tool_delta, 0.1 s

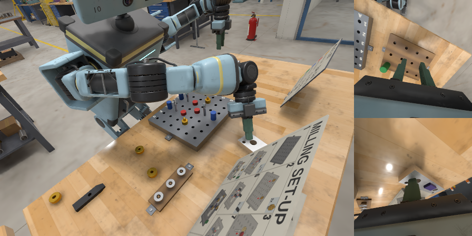R 176 473 411, 4 86 -51, 100 -5 1, 0. L 169 340 906, -1 100 1, 49 0 87, 34. Base. Camera 508, -10 65 75, 99 15 0

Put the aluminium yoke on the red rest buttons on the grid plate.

R525494493501502499501 L499500500 B500500500
